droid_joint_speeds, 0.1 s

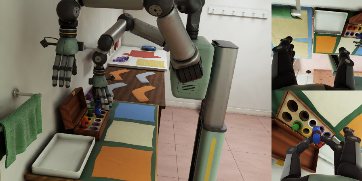R joints 111 6 -111 96 -69 18 43, 492 22 176, 0 0 -100, -72 69 0, 17, tips 0 -19 145, 23 79 145, 0 16 146, -23 78 145. L joints -24 146 22 84 -80 51 -158, 521 425 423, 0 0 -100, 0 -100 0, 126, tips 0 76 145, 23 -74 147, 0 -74 147, -23 -74 147. Torso joints 739. Base. Camera 208 1389 733, 6 -94 -33, -99 -9 8

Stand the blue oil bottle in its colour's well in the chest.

[-0.08, -0.45, 0.09, -0.43, -0.03, 0.04, 0.11, 0.98, 0.000, 0.000, 0.000, 0.000, 0.000, 0.000, 0.000, 0.000, 0.000, 0.000, 0.000, 0.000, 0.00, 0.00, 0.00, 0.01, 0.00, 0.00, 0.01, 0.00, 0.000, 0.000, 0.000, 0.000, 0.000, 0.000, 0.000, 0.000, 0.000, 0.000, 0.000, 0.000, 0.000, 0.000, 0.000, 0.00]
